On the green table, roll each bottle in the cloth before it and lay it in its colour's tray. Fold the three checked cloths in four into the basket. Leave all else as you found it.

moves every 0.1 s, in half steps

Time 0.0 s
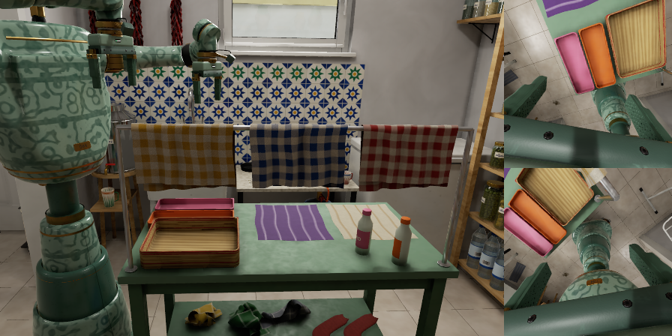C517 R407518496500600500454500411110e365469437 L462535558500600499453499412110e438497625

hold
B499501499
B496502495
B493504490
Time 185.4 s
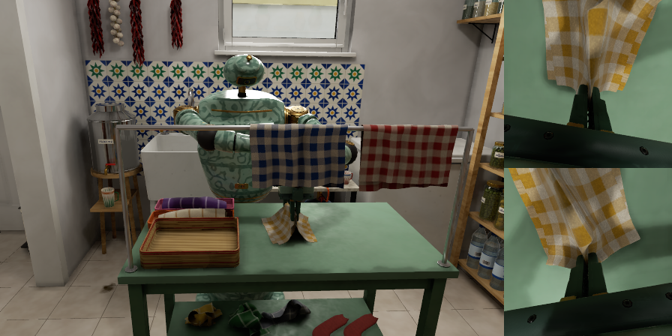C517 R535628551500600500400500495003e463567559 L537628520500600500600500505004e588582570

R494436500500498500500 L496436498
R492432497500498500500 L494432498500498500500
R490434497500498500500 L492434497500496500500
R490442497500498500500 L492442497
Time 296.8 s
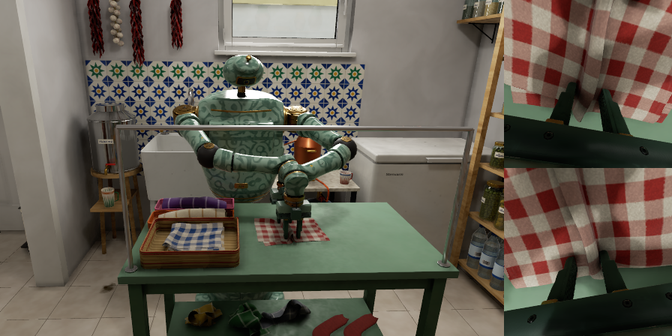C517 R534645552500600500401500486032e462586564 L536646521499600500599501513033e588580571

R498508500500500502494 L500506502500500498494
hold
L500504500502500500500
hold
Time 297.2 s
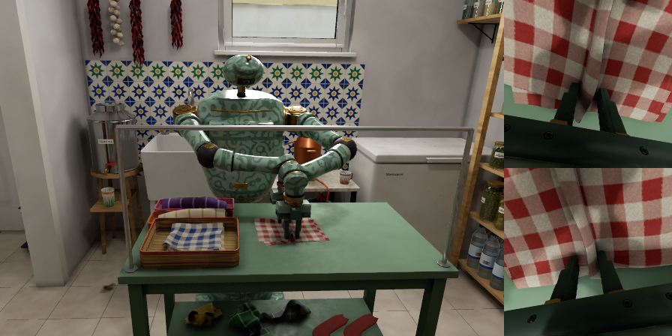C517 R534645552500600500401500486027e462586564 L536646521500600500599500514027e588579571

hold
hold
R496506500502500502494 L502504502500500500494
hold
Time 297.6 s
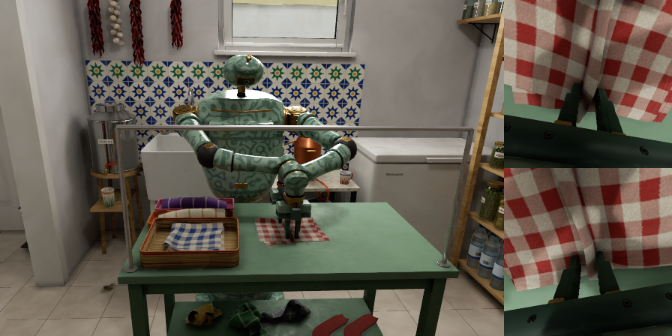C517 R534645552500600500401500486022e462586564 L536646521499600500599501514021e588580571

R498506500
hold
R498506500500500500494 L500504500500500500495
hold
hold
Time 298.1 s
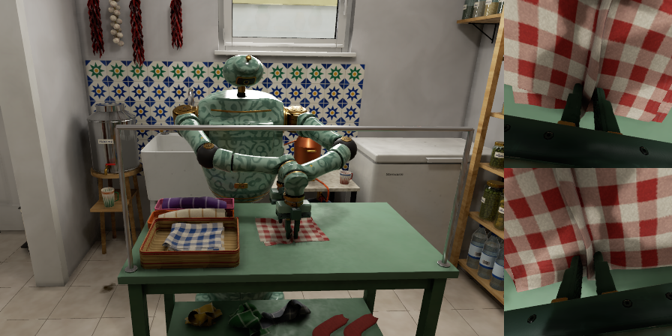C517 R533645552500600500401500486017e461586564 L536646521499600499599501514017e588580571

hold
R500506500500500502494 L502502500502500500494
R500504500
hold
hold
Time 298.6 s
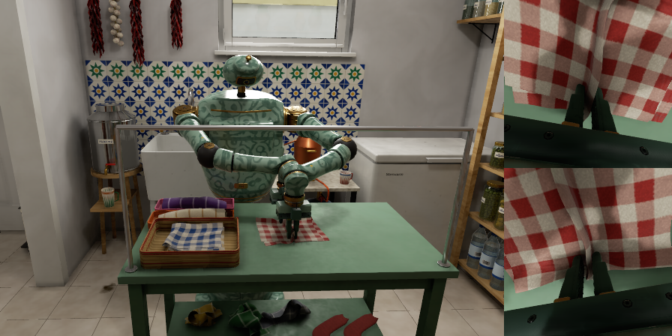C517 R533645552500600500401500487013e462585564 L536646521499600500599501514011e588580571

R500504502500500500496 L500502502500500498497
R500504502500500500504 L500502502500500498497
R500504502500500500504 L502502500500500500497
R500504502500500500504
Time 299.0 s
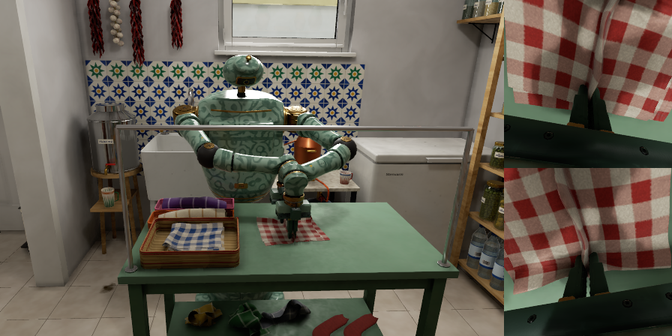C517 R533645552500600500401500487006e462586564 L536646521499600500599500514004e588579571

R500504502502500500504
hold
R500504502500500500504
hold
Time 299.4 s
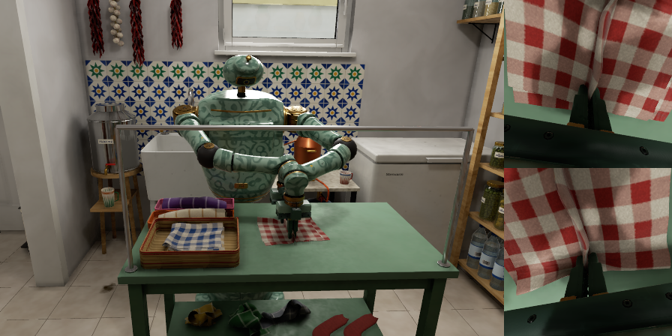C517 R533645552500600500401500487004e462586564 L536646521499600500599501514004e588579571

hold
hold
R500494502 L502492500
R500482502 L502480500
R500472502 L500470500
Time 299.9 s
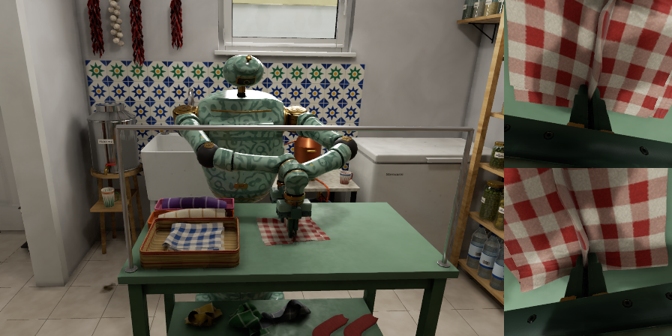C517 R533644552500600500401500487003e461585563 L536645521500600500599500514003e588578571

R498466504 L498464500
R498464502 L500462500
R500462502 L502460500
R502464502 L502462500
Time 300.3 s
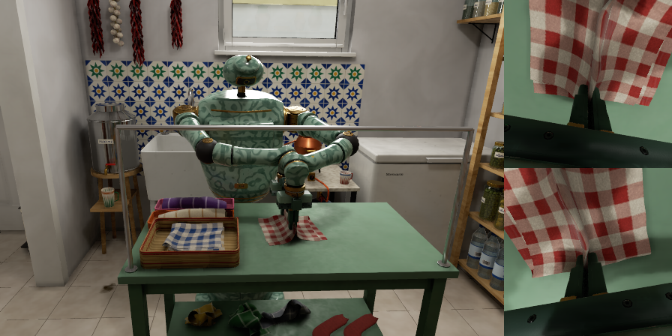C517 R533636552500600500401500487003e461580562 L536636521499600500599501514003e589574570

R500468502 L500466500
R500472502 L500472500
R500480502 L500478498
R500490502 L500488500
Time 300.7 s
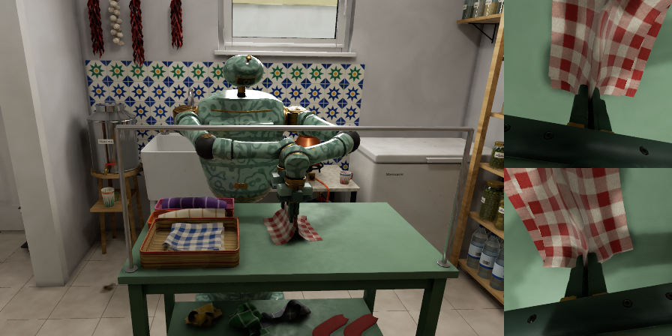C517 R533630552500600500401500487003e461576561 L536630521499600500599501514003e590571570

R500496502 L500496500
hold
hold
R498480500 L500478500
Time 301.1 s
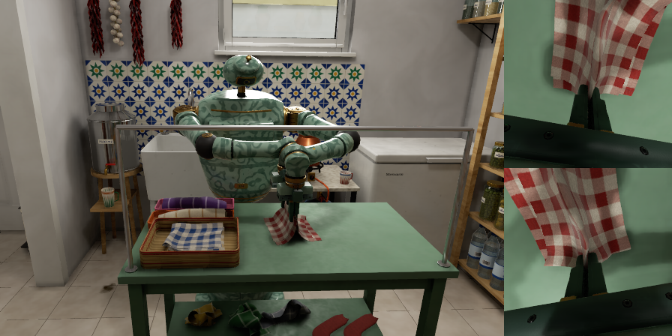C517 R533629552500600500401500487003e461576561 L536629521500600501599500514003e590570570

R496456500 L498456498
R494440500500498500500 L496438496
R492432497 L496430496500498500500
R492430495 L496428496
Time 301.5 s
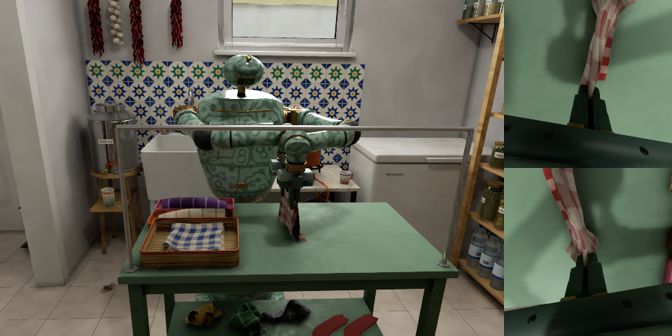C517 R532615551500600499401500486003e460568559 L535616520499600500599501514003e589563569

R492430497 L496430496
R490440497502498500500 L496438496500498500500
R488450495502496500500 L494448494498496500500
R483462493500488504500e494482498 L490460493498488502500
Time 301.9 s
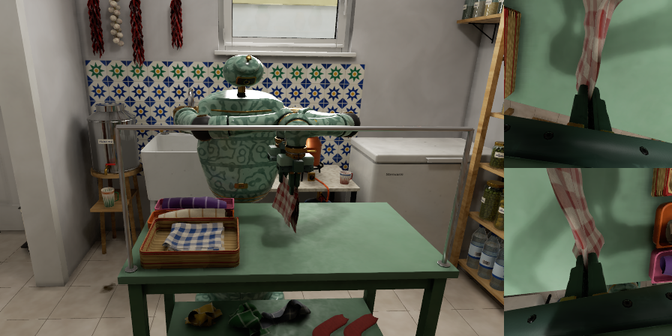C517 R529603550500600500401500483003e458558559 L534603519499600500599501517003e588555569

R475472490497478508500 L486468493496478506500
R463476487495474510500 L481474491495474508500
R455474485495474510500 L477474490495474510500
R447476480495474508500 L471476490493474508500e490476499
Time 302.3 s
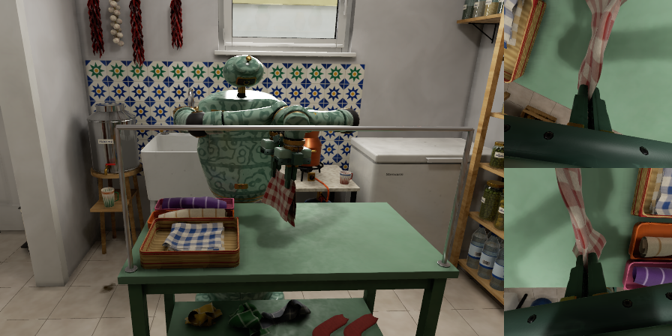C517 R521597546494600495407493464003e454555557 L530598517493600496593508535003e587552569

R440478477497474508500 L467478489493474508500e486478497
R434482477497474510500 L465480489495474508500
R432484475495474510500 L463480487495472508500
R430484473495474510500e447498490 L461482487493474508500
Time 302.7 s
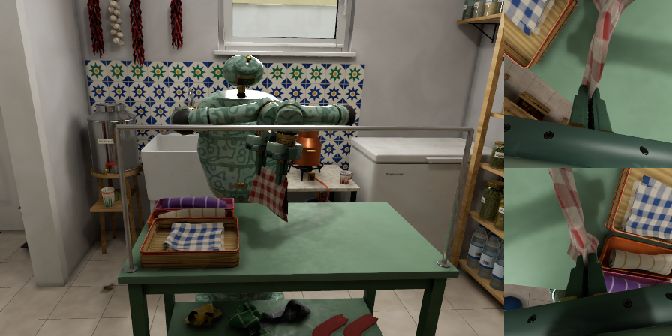C517 R508594541490599490415487449003e442553555 L523594515489599492585513551003e583548567

R430484471497474510500e448504492 L461484487493474508500
R430488471497474510500e444496496 L459488487493474508500
R432490471497474510500e442486500 L461490485493474508500
R436494471495474510500e450488500 L463492485495474508500
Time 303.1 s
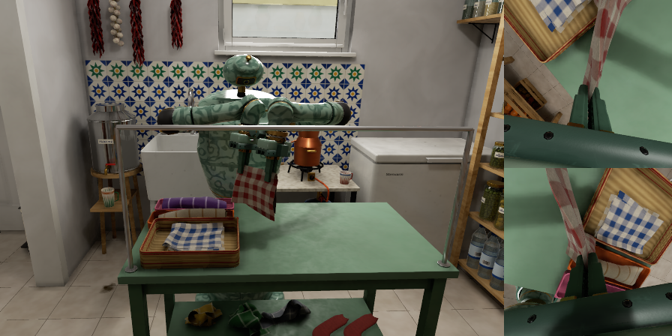C517 R491591533486598484430479431003e430552553 L512591512485598485570521568003e578546566

R440496469495476510500e452490502 L467496483493472508500
R442498468493476510500 L467498481490474505500
R444500466489478507500 L467498481486476503500
R445502464487480507500 L465500479486478503500
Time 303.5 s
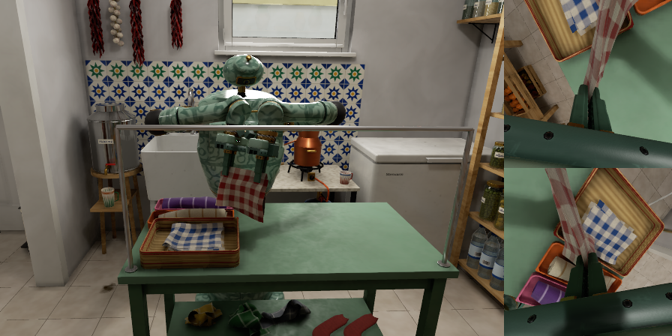C517 R481591526485596476443472423003e419553554 L505591509484596477557528577003e572545564

R443500458487478507500 L464500475486478503500
R441502453487478507500 L464500475484476503500
R441504451487480507500e453530508 L464500475484476503500
R441504451487480507500 L462502475486478503500
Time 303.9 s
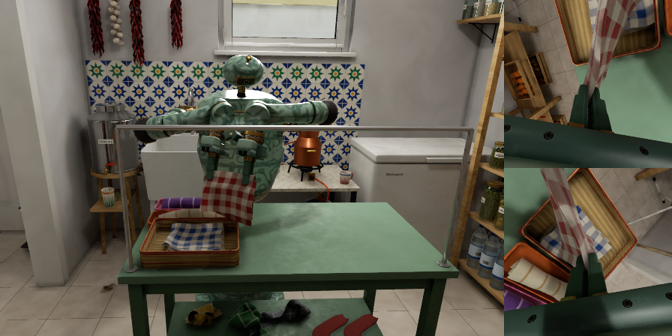C517 R467591515487592463460461417003e409561555 L494591503485592464540539583003e565544562

R444504450487478507500 L462502473486478503500
R444504450487478507500 L464504473484476503500
R448506450485480507500 L466504475484476503500
R451506452485480507500 L470504478486476501500
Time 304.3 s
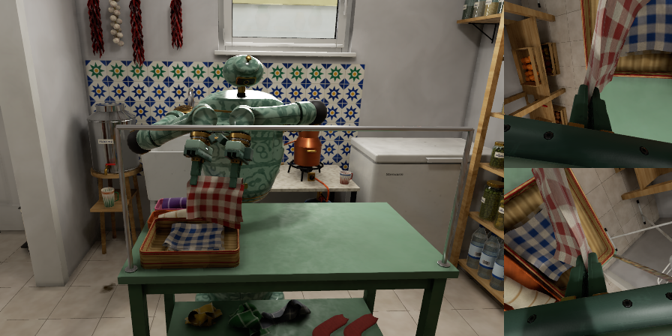C517 R457592504492587452476452416003e401571558 L485592498489587452524549584003e555544561

R455506455485480507500 L474506478486476501500
R459506459485480507500e483548517 L478506478484476503500
R465506463485480507500 L481506481486478503500
R470506468485480507500 L487506483486478501500
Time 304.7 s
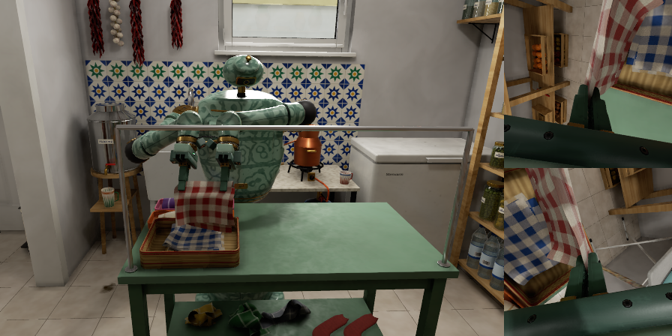C517 R450593496497583444491444418003e397581562 L479593494494582444510557582003e546544561

R476508474485482507500e489538517 L493508485486476501500
R482514479486488505500e493540517 L497512488486482501500
R485520483486496503500 L501518488486490499500
R487526485486498503500 L503526490486496497500
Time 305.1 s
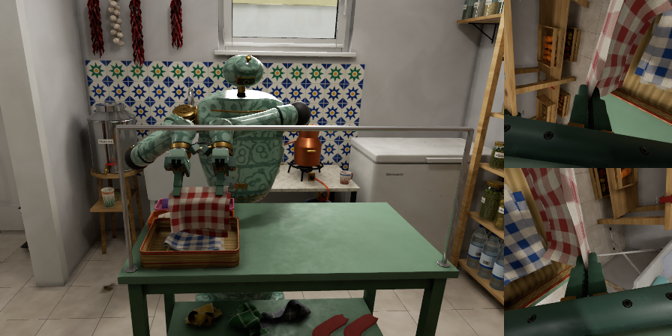C517 R447596491502576435501435424004e394589565 L476596491499576435499565576003e541545561

R487532485486498503500 L503532490484496497500e490508499
R487534487484500501500 L503534490484494497500
R489534489484500501500 L505532492486494497500
R491528489486500501500 L507528492486496495500
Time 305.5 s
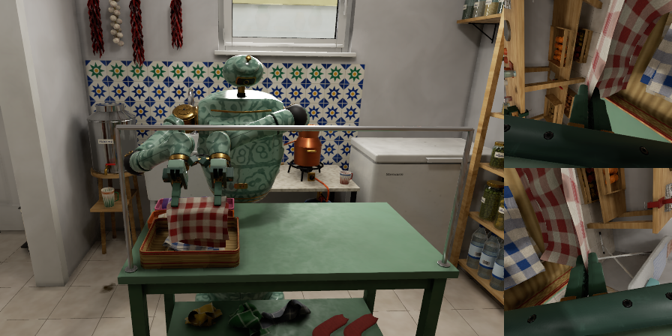C517 R446604488504568427503427432004e391595570 L475604489501568427497573568003e538548561

R493520491488500501500 L508522495486496495500
R492512495492500501500 L508510497492496497500
L508502499
hold
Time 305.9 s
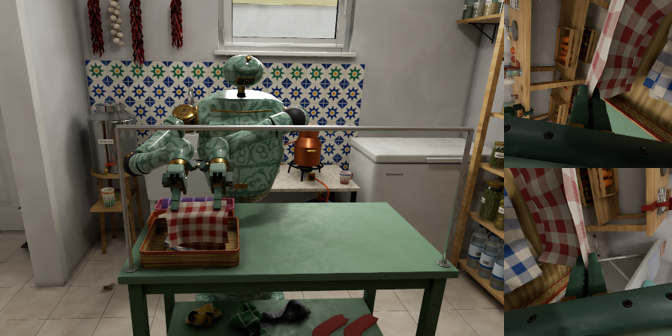C517 R446606488505564424504423436004e390597572 L475606489502565424497576564003e537550560

hold
hold
hold
hold
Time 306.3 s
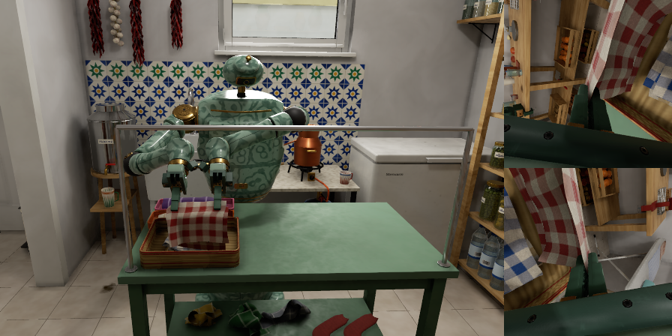C517 R446606488505564424504424436004e390597572 L475606489502565424497576564003e537550560

hold
hold
hold
hold
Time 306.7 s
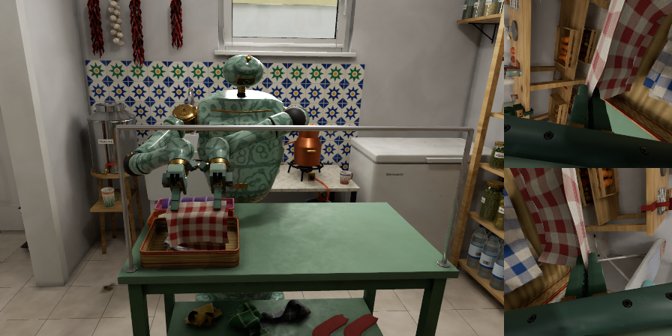C517 R446606488505564424504424436004e390597572 L475606489502565424497576564003e537550560

hold
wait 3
R492510495 L508510497
R492522493 L509522493
R491530491 L511530491
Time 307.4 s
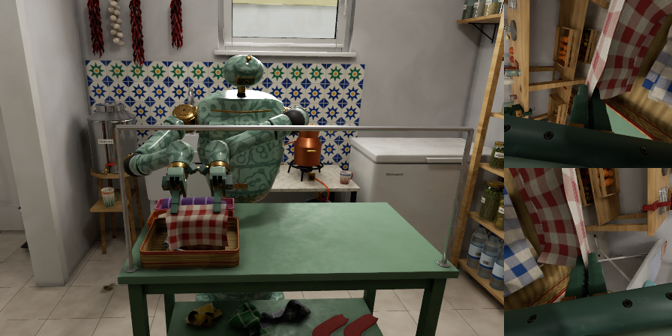C517 R445608487505564424503424436004e390598573 L475608488502565424497576565003e536552560

R491532491 L511530491
R490528493 L511528493
R490522495 L510522497
R490514503 L512514505
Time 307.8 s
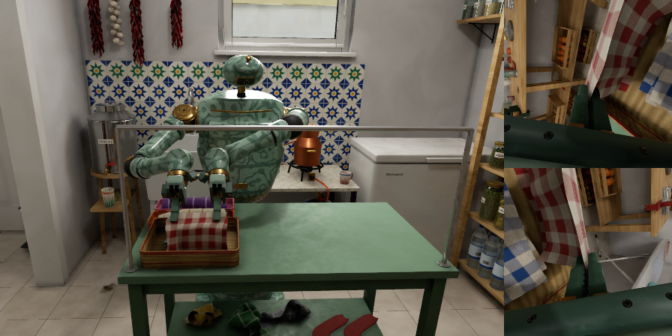C517 R445614486505564424503424436004e390600574 L474614487502565424497576565003e535556560

R491508515 L511508515
R490504527 L510504527
R489504535 L509504535
R489504537 L509504539
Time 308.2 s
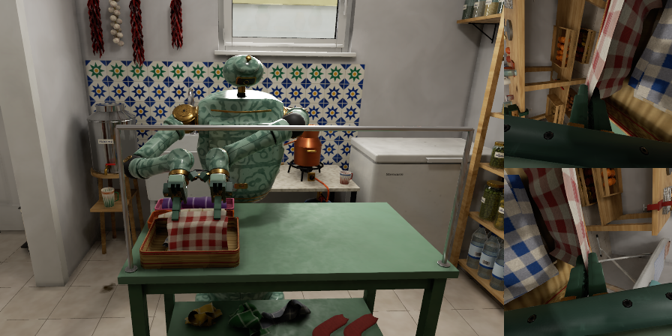C517 R445616492506564424503423436004e387602577 L474616494502564424497576564003e537555560

R489504537 L509504537e502486500
R489506535504504502500 L509506535502496496500e502486502
R489510533508504503500 L510510533506496496500e504494500
R490512531508504503500 L510512531508498497500e506494500
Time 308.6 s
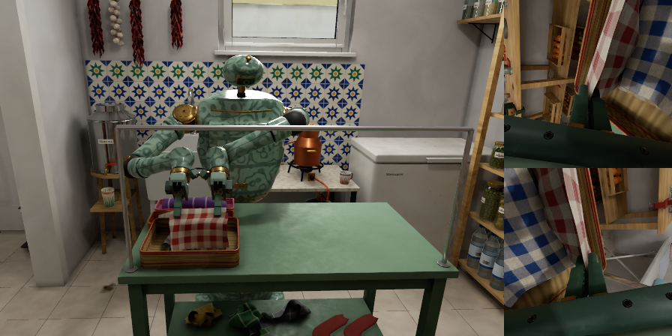C517 R444618500505567426504426433004e384603580 L474617501502567426497574567003e537553560

R490512527508504503500 L510514531510498497500
R490512527510504503500 L510514529510496497500
R490516527510504503500 L510516527510496497500
R490518523514504503500 L510518525512498497500
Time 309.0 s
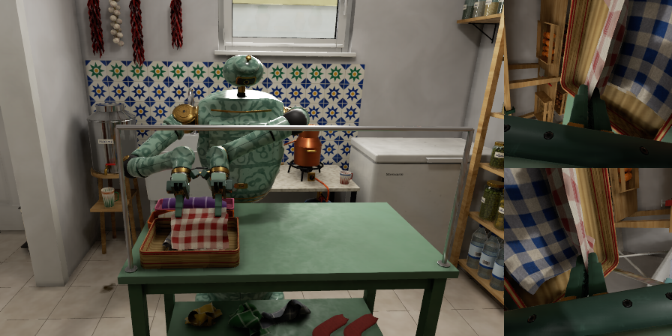C517 R444621507505572431504431428004e383603582 L473621508502572431496569572003e538553560

R490520523518502503500 L510520525516498497500
R490522521518504503500 L510522523518498497500
R490524521518504503500 L508524521520498498500
R491524519518504503500 L511526519520498498500
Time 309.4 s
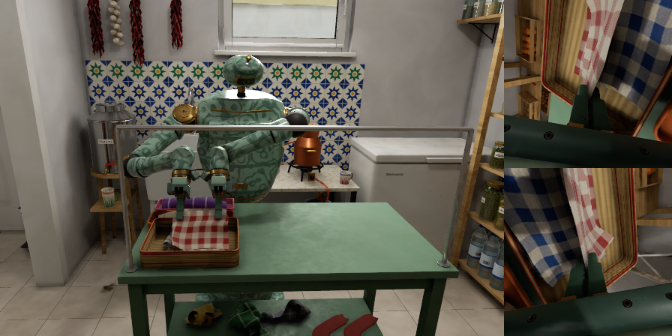C517 R444626512505581441505441419004e383603582 L473625513501581442496558581003e539554560

R491524515520504504500 L511526517518498497500
R491526511520504504500 L509526515518498497500
R491526509518502503500 L509526513518498497500
R489526509518502503500 L509526511518498497500
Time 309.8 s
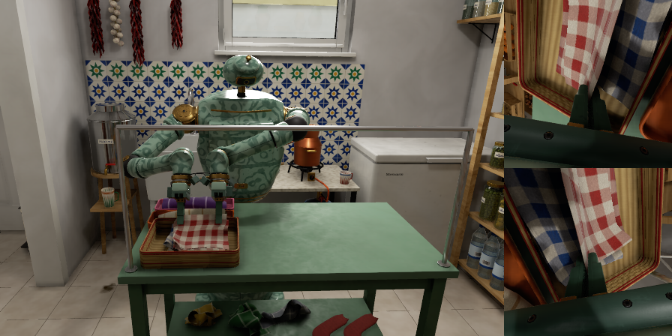C517 R444631515504588453505453412003e384603581 L473631516501588453496547588003e539558559

R491526509520504504500 L509526509520498498500
R491522507520504504500 L509522509520500498500
R492518505516502505500 L510518507518500499500
R492510503510502505500 L510510505
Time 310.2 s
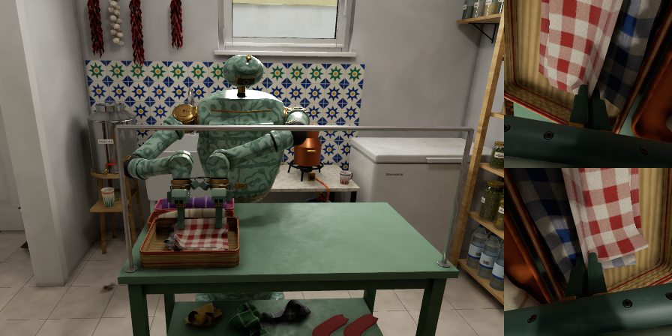C517 R444635516503594465506465407003e385602579 L473635517500594465495535594003e539562559

hold
hold
hold
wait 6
R492500501 L512500503502500496500
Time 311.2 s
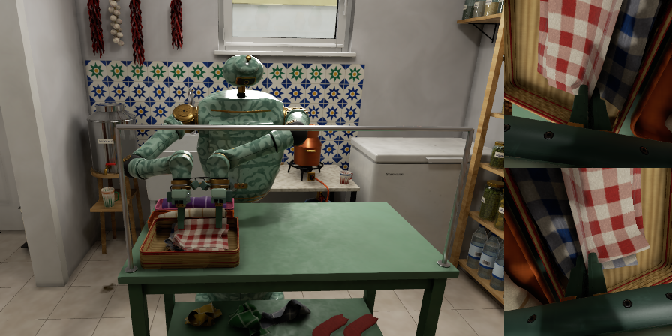C517 R444635516503594466505465406003e385602578 L473635518499594465495535594003e539562559

R492500505502504502500 L512500507
R491498507 L509498509502498494500
R491498507502502504510 L509498509502498494510
R492500505502502504506 L510500505502500496507
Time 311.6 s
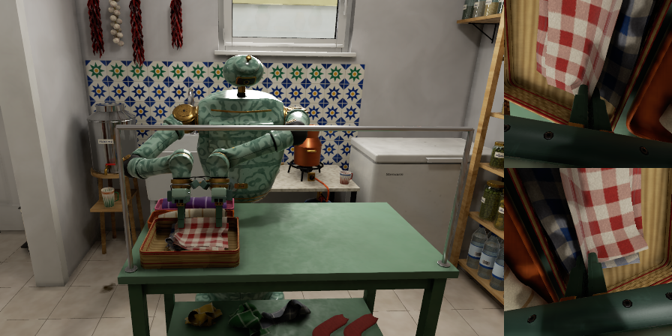C517 R443635518503594466505466406006e385601579 L473635519501594466495534594013e539562559

hold
hold
R500498500
L500498502
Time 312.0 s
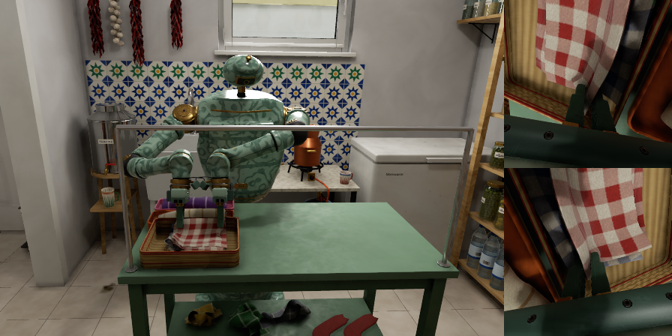C517 R442635518502594467505467406009e385601579 L474635519501594467496533594010e539562559

hold
hold
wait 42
R500498502500500500511 L502498502500500500510
hold
